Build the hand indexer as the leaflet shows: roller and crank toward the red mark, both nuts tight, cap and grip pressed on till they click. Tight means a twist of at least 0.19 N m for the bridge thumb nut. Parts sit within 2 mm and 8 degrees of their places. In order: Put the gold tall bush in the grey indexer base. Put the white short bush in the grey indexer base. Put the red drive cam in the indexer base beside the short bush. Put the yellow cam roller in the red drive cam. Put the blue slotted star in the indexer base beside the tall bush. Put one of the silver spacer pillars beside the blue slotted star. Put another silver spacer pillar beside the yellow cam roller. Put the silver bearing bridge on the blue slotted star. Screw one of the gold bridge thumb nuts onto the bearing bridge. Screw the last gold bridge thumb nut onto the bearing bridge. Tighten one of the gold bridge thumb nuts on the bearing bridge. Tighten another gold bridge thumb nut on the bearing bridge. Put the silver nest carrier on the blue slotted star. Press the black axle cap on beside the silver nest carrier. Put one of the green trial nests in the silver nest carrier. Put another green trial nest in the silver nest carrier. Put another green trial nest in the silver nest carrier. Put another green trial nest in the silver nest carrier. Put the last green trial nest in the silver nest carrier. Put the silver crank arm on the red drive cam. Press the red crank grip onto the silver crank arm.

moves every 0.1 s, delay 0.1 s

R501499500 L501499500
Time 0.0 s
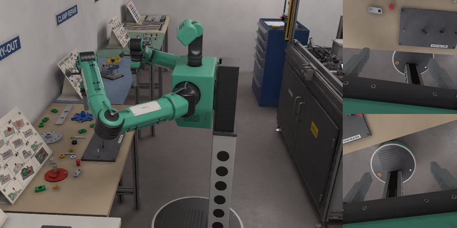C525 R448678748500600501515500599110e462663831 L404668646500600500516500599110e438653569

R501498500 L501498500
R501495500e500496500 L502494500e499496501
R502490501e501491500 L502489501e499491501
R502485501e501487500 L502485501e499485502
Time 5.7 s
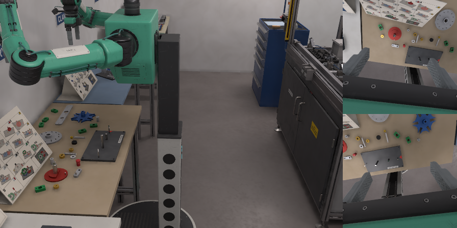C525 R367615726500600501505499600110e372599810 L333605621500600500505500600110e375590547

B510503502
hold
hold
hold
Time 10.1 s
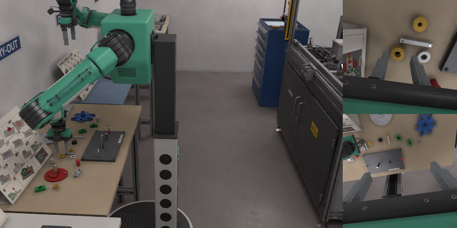C525 R365615726500600500504500600110e369599810 L358739655500600501600500495040e369645571

L498514498499500500500
L498514499
L500510500
L501505500
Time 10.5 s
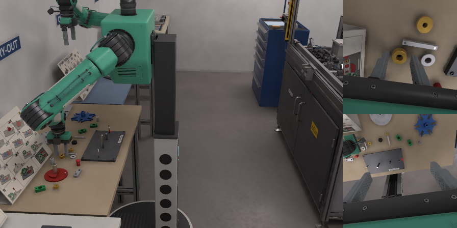C525 R365615726500600500504500600110e369599810 L357744655500600500600500495040e369647572

hold
hold
L501499500500500500460
hold
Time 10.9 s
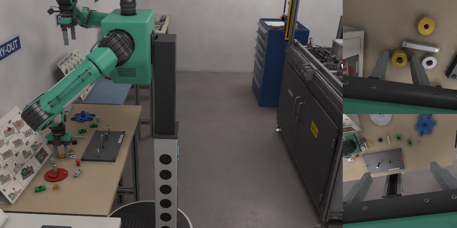C525 R365615726500600500504500600110e369599810 L357745655500600500600500495031e369648573

hold
hold
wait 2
L504484501
L509468503e495486493
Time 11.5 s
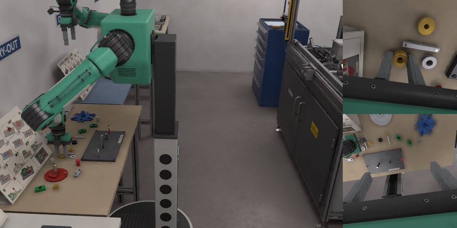C525 R364615726500600500504500600110e369599810 L358743655500600500600500495027e369647572

L519463507e494487495
L531467512e496495500
L540472515e498502505
L544475517
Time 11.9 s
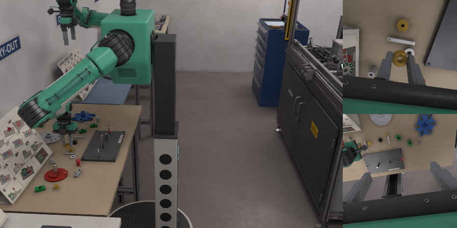C525 R365615726500600500504500600110e369599810 L367730659500600500600500495027e368643571

L547478518
R501500500 L548480519
L548481519
L547483519
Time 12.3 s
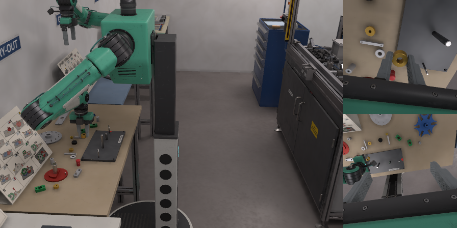C525 R364615726500600500504500600110e369599810 L388720667500600500600500495027e368648576

L542489517e500518527
L535496514e501516524
L524506509
L513513504
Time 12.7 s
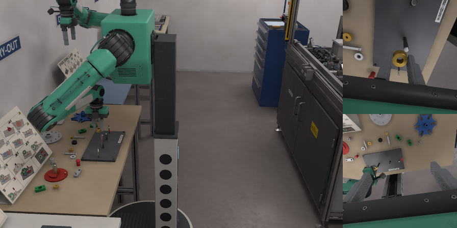C525 R364615726500600500504500600110e369599810 L405718674500600499600500495027e369658589

L506510501
hold
hold
hold
L500504499
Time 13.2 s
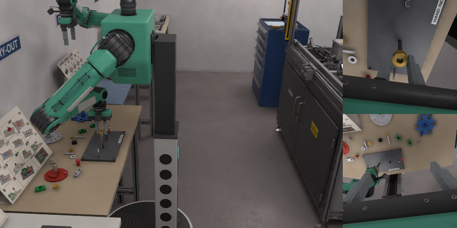C525 R364615726500600500504500600110e369599810 L407721674500600500600499495027e370660589

L500509499
L501513499
L502517499
L501524499
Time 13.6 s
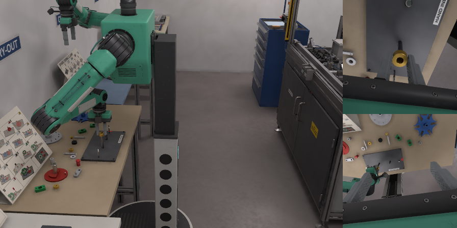C525 R365615726500600500504500600110e369599810 L406725674501600500600499495027e372661589

L500528500
L501529500
L501528499
L501521499500500500500e502503503
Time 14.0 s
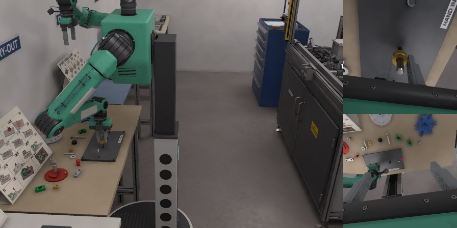C525 R364615726500600500504500600110e369599810 L406736674501600499600499495027e375664589

L501512500
L501505500
L501501499
hold
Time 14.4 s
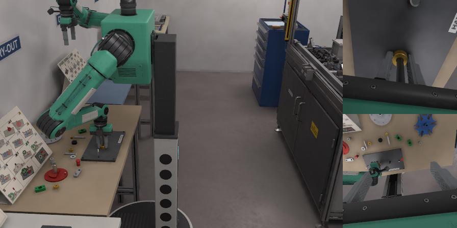C525 R364615726500600500504500600110e369599810 L406743674501600499600499495027e375665590

hold
L501500499500500500510
hold
hold
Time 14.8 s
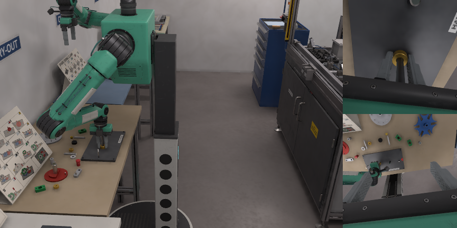C525 R364615726500600500504500600110e369599810 L406743674501600500600499495037e376665590

hold
L501493500
L501481500
L500472497
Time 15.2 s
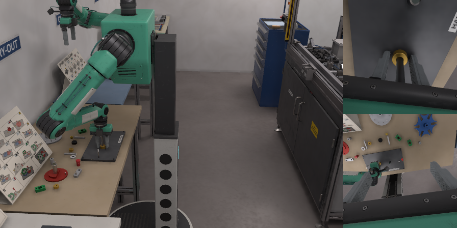C525 R364615726500600500504500600110e369599810 L406740674501600500600499495037e375664589

L500470491
L495476485500501500503
L487486480
L475495477
